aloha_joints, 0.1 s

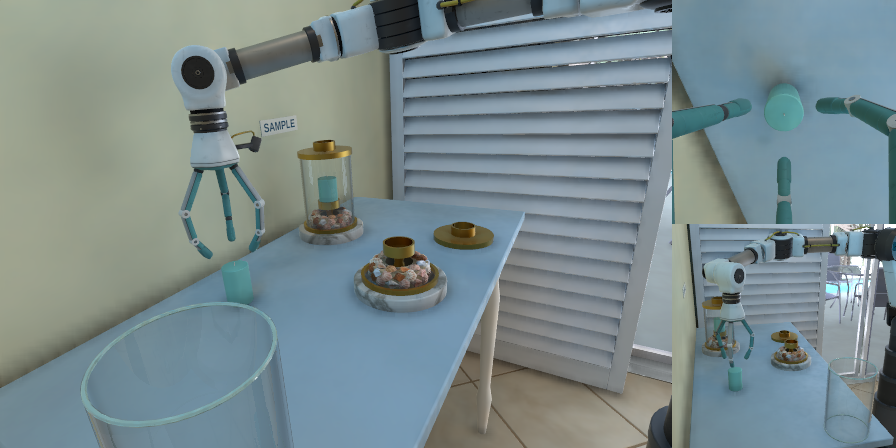R joints 91 30 -104 56 -82 78 90, 680 -195 118, 0 0 -100, -43 90 0, 74, tips 0 -43 199, 38 21 200, -37 22 200. Torso joints 401. Base. Camera 340 391 370, 22 -92 -33, -98 -21 -7
[1.582, 0.528, -1.816, 0.973, -1.438, 1.360, 1.563, 0.42, 0.000, -0.043, 0.199, 0.038, 0.021, 0.200, -0.037, 0.022, 0.200, 0.401, 0.000, 0.000, 0.000]

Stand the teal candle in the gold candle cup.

[1.576, 0.526, -1.817, 0.969, -1.439, 1.354, 1.561, 0.42, 0.000, -0.043, 0.199, 0.038, 0.021, 0.200, -0.037, 0.022, 0.200, 0.401, 0.000, 0.000, 0.000]
